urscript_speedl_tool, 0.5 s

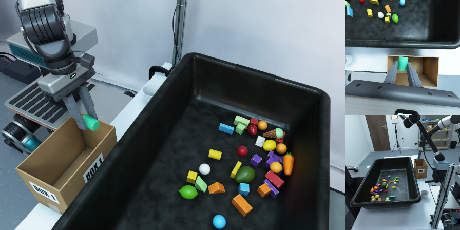R -204 550 493, 19 98 -11, -51 1 -86, 30. Camera 1376, 4 72 69, 100 -6 0

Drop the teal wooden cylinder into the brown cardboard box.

speedl(in_tool([-0.078, 0.109, 0.064, -0.01, -0.01, -0.01]), a=5)
rq_move(213)
